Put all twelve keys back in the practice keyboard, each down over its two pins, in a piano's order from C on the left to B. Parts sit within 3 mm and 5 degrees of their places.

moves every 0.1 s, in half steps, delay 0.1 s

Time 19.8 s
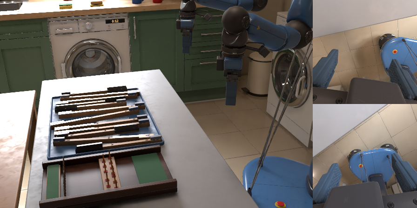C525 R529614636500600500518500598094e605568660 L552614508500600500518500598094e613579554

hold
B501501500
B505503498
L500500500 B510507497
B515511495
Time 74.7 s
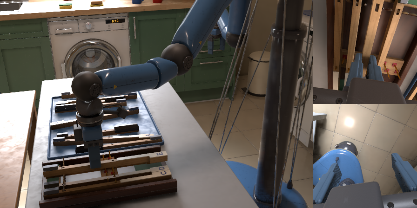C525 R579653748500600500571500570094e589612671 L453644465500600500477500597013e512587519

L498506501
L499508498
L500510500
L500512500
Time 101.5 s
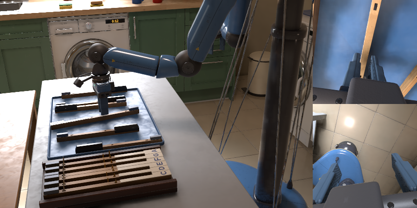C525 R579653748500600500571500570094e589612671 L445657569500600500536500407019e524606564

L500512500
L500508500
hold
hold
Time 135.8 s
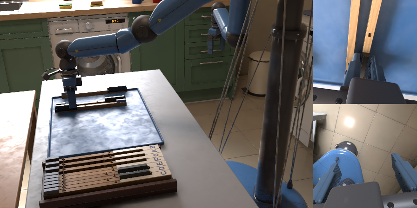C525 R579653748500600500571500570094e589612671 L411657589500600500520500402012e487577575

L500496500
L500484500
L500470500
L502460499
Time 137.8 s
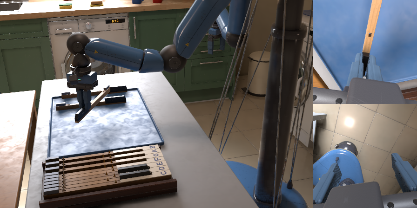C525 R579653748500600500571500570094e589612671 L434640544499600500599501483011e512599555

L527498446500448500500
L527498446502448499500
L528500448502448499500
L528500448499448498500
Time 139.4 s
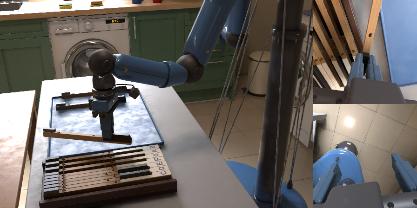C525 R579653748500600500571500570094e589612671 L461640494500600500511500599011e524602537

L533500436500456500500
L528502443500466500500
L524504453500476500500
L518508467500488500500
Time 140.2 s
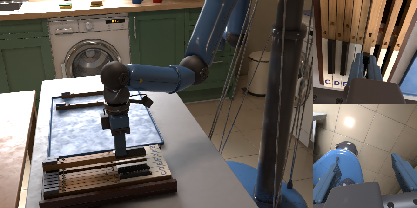C525 R579653748500600500571500570094e589612671 L470642476500600500478500597011e526600530

L500502500498498501500
L500504500
L500506500
L500510500
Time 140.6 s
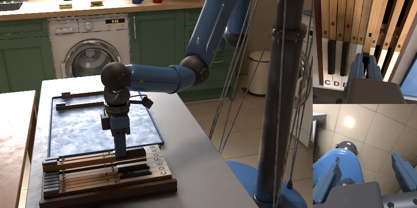C525 R579653748500600500571500570094e589612671 L470642476500600500477500597011e526600531

L500512500
L500514500
L501516502
L500518500
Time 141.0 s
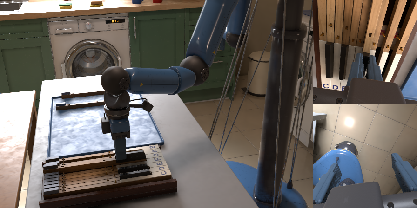C525 R579653748500600500571500570094e589612671 L470646476500600500477500597011e526601531

L500516500
L500512500
L500510500
L500506500
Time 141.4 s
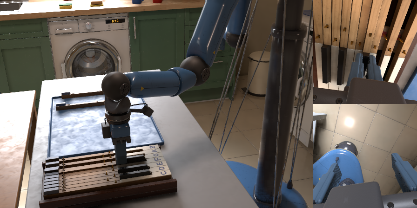C525 R579653748500600500571500570094e589612671 L470649476500600500477500597011e527601532

L500502500
hold
hold
L500498500500500500510
L500498500500500500508
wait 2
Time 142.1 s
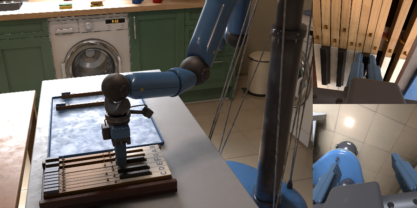C525 R579653748500600500571500570094e589612671 L470650476500600500477500597011e527601532

hold
hold
L500498500
L500484500
L500468504
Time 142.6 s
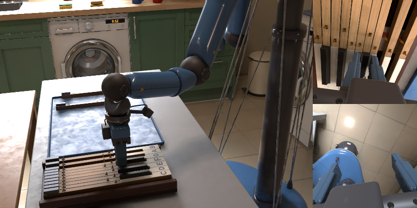C525 R579653748500600500571500570094e589612671 L470649476500600500477500597019e527601531

L496474525
L490488549
L488496573
L484498591
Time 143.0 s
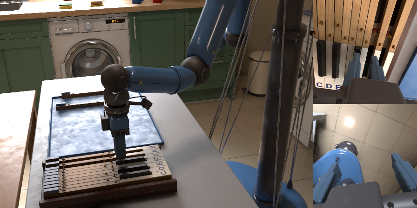C525 R579652748500600500571500570094e589612671 L468645484500600499477500597019e528603537

L481498599
L481500602
L481502602
L482502601502502499500
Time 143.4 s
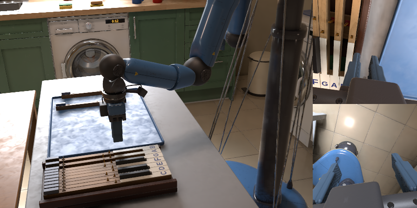C525 R579653748500600500571500570094e589612671 L464645506500600499477501597019e531607547

L482508601
L480516600
L480520600
L480518600
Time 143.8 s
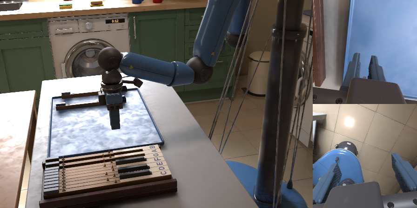C525 R579653748500600500571500570094e589612671 L460647529500600499477501597019e533608554

L482512601
L481508602
L479508603
L479508603
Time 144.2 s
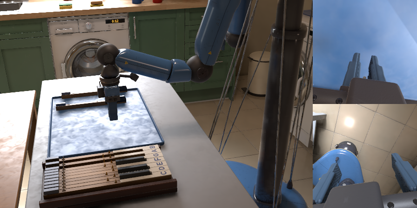C525 R579653748500600500571500570094e589612671 L456650552500600499477501597019e533609560

L481506602
L481504602
L481500602
L480498600
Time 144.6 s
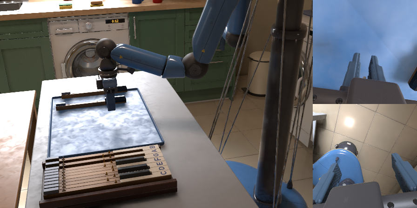C525 R579653748500600500571500570094e589612671 L451651575500600499477501597019e528607566

L482500596
L483500589
L484500575
L487502560
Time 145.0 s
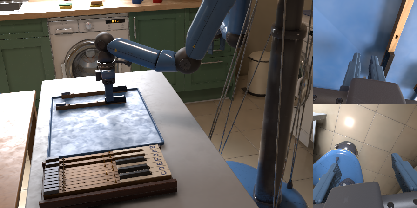C525 R579653748500600500571500570094e589612671 L448651593500600499477501597019e523605572

L493506541
L496504525
L500502512
hold
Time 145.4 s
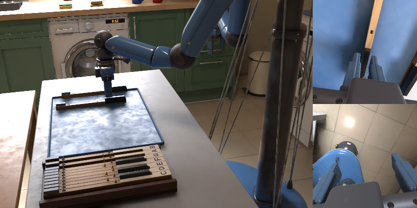C525 R579653748500600500571500570094e589612671 L446652603500600500477500597019e520603576

L500500500
hold
L500500500500502500500
L499502498
L499506498
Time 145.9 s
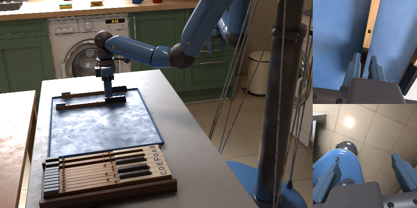C525 R579653748500600500571500570094e589612671 L446653604500600500478500598019e520603576

L499510498
L500514500
L500514500
L502512499
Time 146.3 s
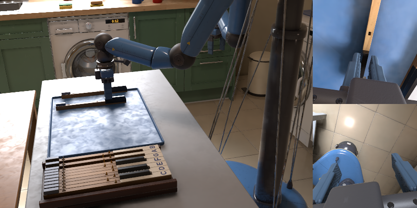C525 R579653748500600500571500570094e589612671 L445655603500600500478500598019e520603576

L502508499
L500504500
hold
L500500500
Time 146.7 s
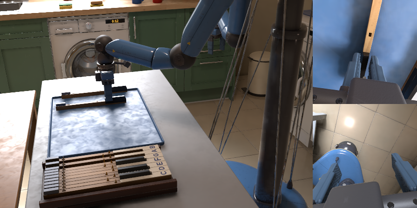C525 R579653748500600500571500570094e589612671 L446657603500600500478500598019e520603576

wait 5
L502500499
hold
hold
hold
L500498500500500500481
hold
hold
L500500500
hold
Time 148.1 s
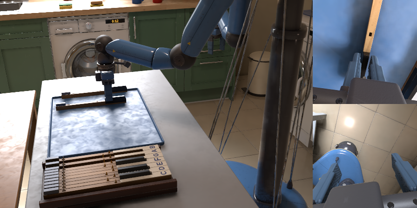C525 R579653748500600500571500570094e589612671 L446657603500600500478500598012e521603576

hold
L500492500
L500478500
L500464500
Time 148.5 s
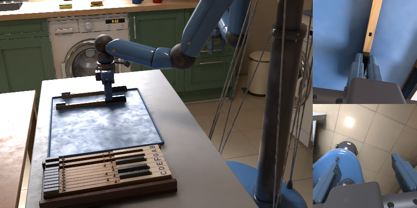C525 R579653748500600500571500570094e589612671 L446655603500600500478500598011e520603576

L500456500
L501462486
L501476461
L500488434
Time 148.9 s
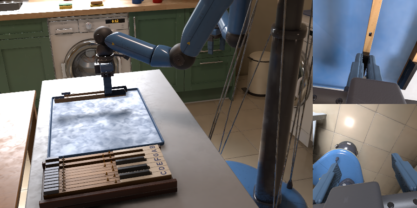C525 R579653748500600500571500570094e589612671 L446647599500600500478500598011e520603574

L501494410
L502496396
L502494392
L502488392
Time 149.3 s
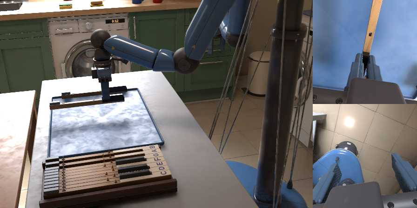C525 R579653748500600500571500570094e589612671 L446646581500600500478500598011e523605569

L500478393
L503472393
L503474393
L508482393
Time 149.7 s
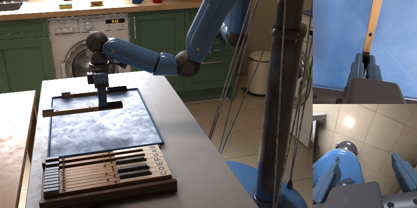C525 R579653748500600500571500570094e589612671 L447641554500600500478500598011e523605559

L514492392
L521496393
L526498394
L532498396498498501500
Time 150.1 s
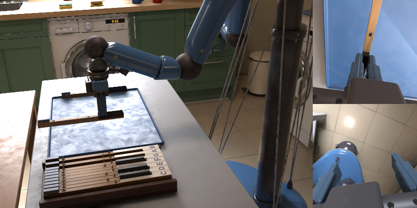C525 R579653748500600500571500570094e589612671 L451640530500600500478500598011e524605552

L537500397
L540500398
L540500398
L538498399
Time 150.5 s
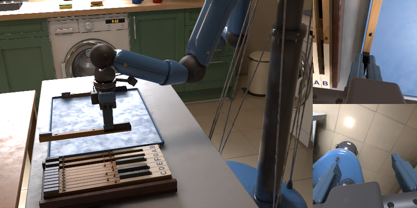C525 R579653748500600500571500570094e589612671 L459640507500600500478500597011e526605544

L537498405
L533500415
L527504428
L520506448
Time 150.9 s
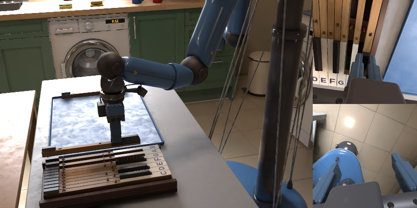C525 R579652748500600500571500570094e589612671 L467640487500600500478500597011e527603536

L512508468
L507506483
hold
hold
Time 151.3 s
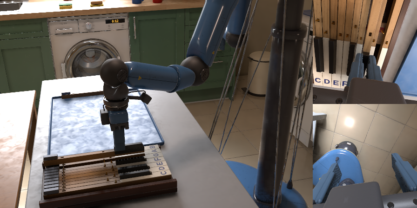C525 R579653748500600500571500570094e589612671 L469642483500600500478500597011e527602534

hold
hold
L500502500
L500504500500498500500
L500508500
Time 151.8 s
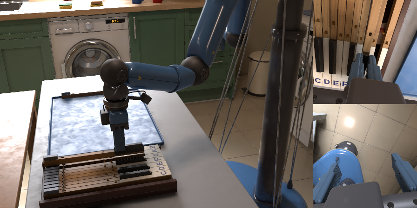C525 R579653748500600500571500570094e589612671 L469642483500600500477500597011e527602534

L500510500
L501512502
L501512502
L500516500
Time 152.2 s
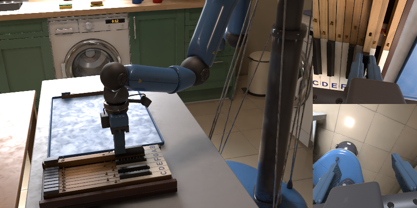C525 R579653748500600500571500570094e589612671 L469645483500600500477500597011e527602535

L500518500
L500516500
L500514500
L500510500
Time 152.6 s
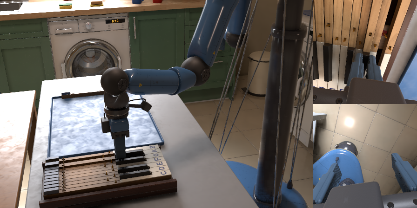C525 R579653748500600500571500570094e589612671 L469649483500600500477500597011e528603535

L500506500
hold
hold
L500500500502500499510
L500500500502500499508
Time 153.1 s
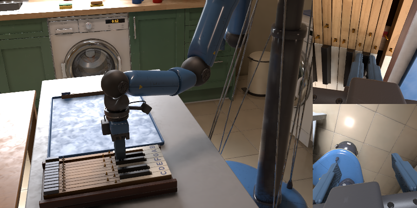C525 R579653748500600500571500570094e589612671 L468650483500600500477500597011e528603535

hold
hold
L500496500
L500482500
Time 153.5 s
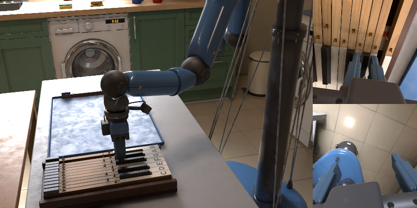C525 R579653748500600500571500570094e589612671 L468650483500600500477500597019e527603535

L500468504
L497474524
L493488549
L488494573
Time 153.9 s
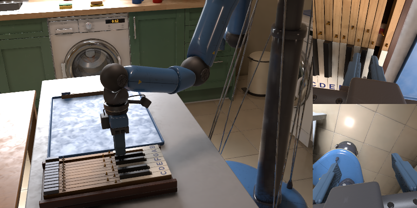C525 R579652748500600500571500570094e589612671 L468645486500600500477500597019e528604537

L486496590
L485500597
L484502600
L483504603
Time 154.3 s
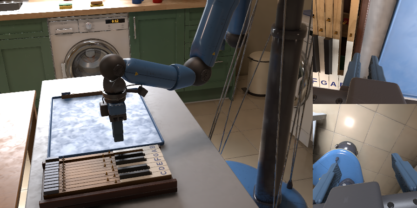C525 R579653748500600500571500570094e589612671 L465644504501600500477500597019e530606545

L483508603
L484512600
L484514600
L485512602501502502500
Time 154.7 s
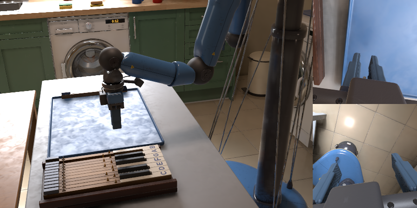C525 R579653748500600500571500570094e589612671 L461647529501600500477500597019e534609555

L482508601
L482506601
L485506602
L485506602
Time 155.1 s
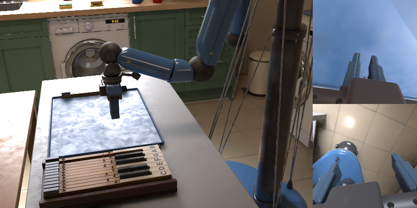C525 R579653748500600500571500570094e589612671 L458649552500600500478500597019e535609560

L482506601
L482506601
L482506601
L483506603
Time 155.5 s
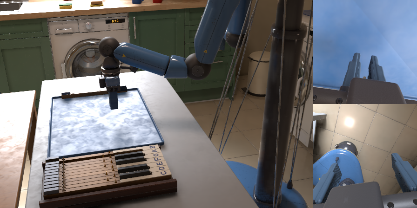C525 R579653748500600500571500570094e589612671 L454650575500600500478500597019e531608566

L483506603
L485502602
L484500600
L482500601
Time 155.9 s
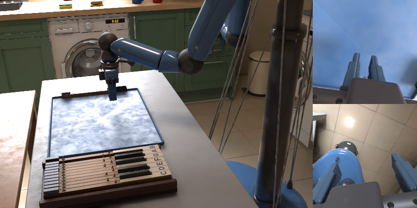C525 R579653748500600500571500570094e589612671 L451651595500600500477500597019e526606572

L482498601
L484498595
L486500590
L489500576
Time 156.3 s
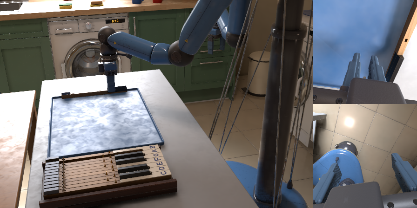C525 R579653748500600500571500570094e589612671 L447651620500600500477500597019e517599584

L492502559
L494504540
L496504523
L499502510
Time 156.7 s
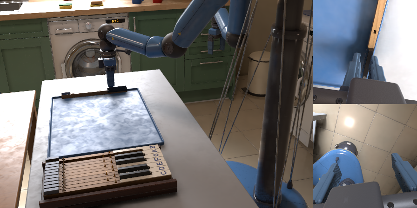C525 R579653748500600500571500570094e589612671 L445652632500600500478500597019e513595590

L499500503
hold
hold
L497502499500502500500
L496506500
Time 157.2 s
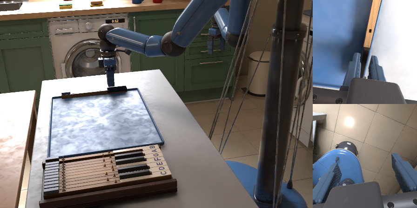C525 R579653748500600500571500570094e589612671 L445652632500600500478500598019e513595590

L497510499
L500514500
L502514499
L500510500
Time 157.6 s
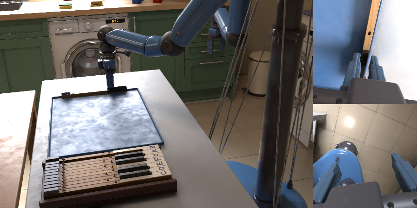C525 R579653748500600500571500570094e589612671 L444655632500600500478500598019e512595590

L500508500
L500504500
hold
hold
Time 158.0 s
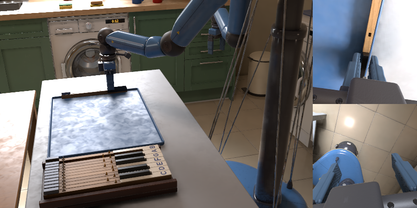C525 R579653748500600500571500570094e589612671 L444657632500600500478500598019e512595590

L500500500500500500482
hold
hold
hold
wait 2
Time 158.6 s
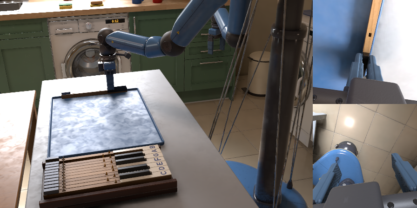C525 R579653748500600500571500570094e589612671 L444657632500600500478500598011e512595590

L500496500
L500484500
L500470500
L500460500
L502456495
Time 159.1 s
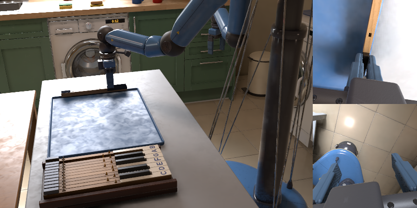C525 R579653748500600500571500570094e589612671 L444652632500600500478500598011e512595590

L502468474
L501484447
L501492422
L502496403
